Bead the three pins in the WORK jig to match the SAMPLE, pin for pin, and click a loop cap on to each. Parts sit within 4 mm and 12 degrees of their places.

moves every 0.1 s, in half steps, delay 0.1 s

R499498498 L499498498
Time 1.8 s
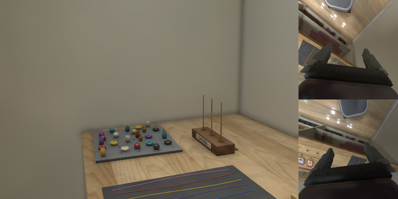C512 R452520308500600500428500570094e437399283 L412517378501600500429500570094e382403349

B500501498
B501503492
B503507484
B504510476
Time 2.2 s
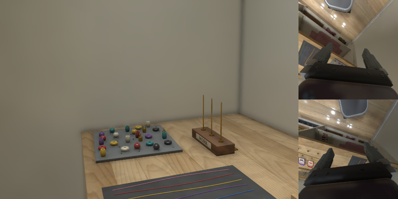C512 R452520307500600500429500571094e436399282 L413517378500600500430500571094e382403349

B506514468
B507517460
B508520453
B509522447
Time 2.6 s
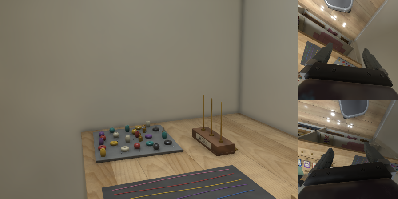C512 R452520305499600500437500578094e435399282 L421517380500600500438500578094e387404354

B511525440
B512527434
B513530429
B514531425
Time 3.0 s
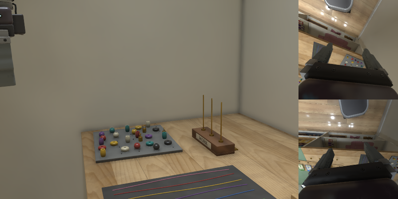C512 R453520301499600500452500588094e432399282 L435517380501600500453500588094e397404360

B515533421
B516533419
B516534417
B516535415
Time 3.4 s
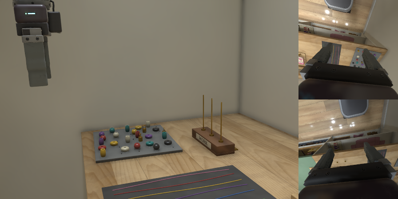C512 R453520296500600500474500596094e428399282 L454517377501600500474500597094e412404367

B516535415
B516535415
B516535416
B516534418
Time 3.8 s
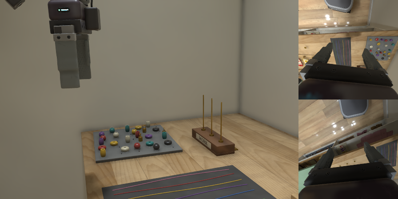C512 R451520291500600500499500600094e424399283 L473517369501600500500500600094e429404369

B515533421
B514531424
B513530429
B513528433
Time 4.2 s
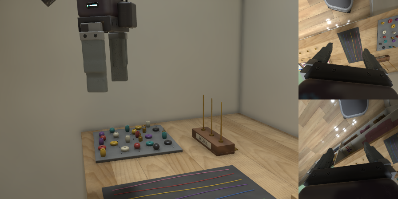C512 R449520287499600500522500598094e420399286 L488517358500600500522500597094e446404368

L498498500 B511526438
B510523444
B509520451
B508517459
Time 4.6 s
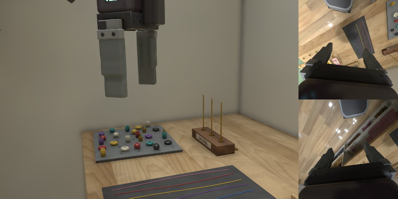C512 R446520284500600500539500592094e418399288 L497517347500600500539500592094e458404364

B506515465
B504512473
B503508482
B502504490
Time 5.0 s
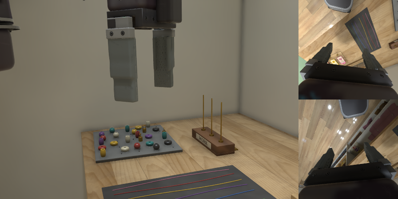C512 R445520282500600500547500588094e417399290 L502517341500600500548500588094e465403361

hold
hold
hold
hold
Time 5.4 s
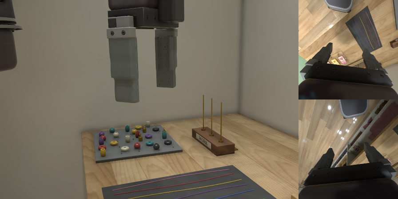C512 R444520282500600500548500588094e416399290 L502517339501600500549500587094e466403360

hold
L499490520500484500500
L499480543500470500500
L500468566500464500500
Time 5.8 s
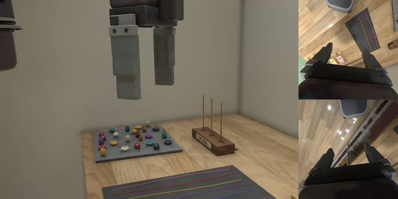C512 R444520282500600500548500588094e416399290 L502516342501600500542500591094e466403361

L500462582500462500500
L500460591500462500500
L500460591502462500500
L502458591502462500500
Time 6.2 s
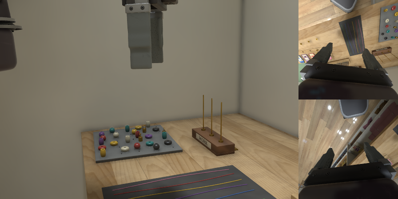C512 R444520282500600500548500588094e416399290 L502508359501600499516501599094e461397371

L500458591502464500500
L500458591502464500500
L499460593504462501500
L501460593504462501500
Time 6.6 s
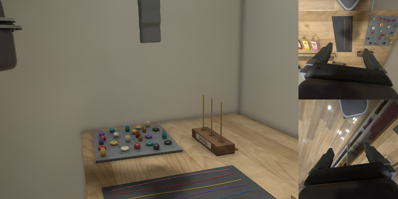C512 R444520282500600500548500588094e417399290 L503500378501600499489501599094e455393381

L502458591502462500500
L500458589502462500500
L501460587502462500500
L500468574501464502500
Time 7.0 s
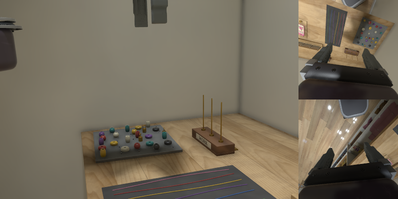C512 R444520282500600500548500588094e417399290 L504491397501600499462501592094e450391387

L500476556501464502500
L499482537502462500500
L499488522502464500500
L499492512502478500500
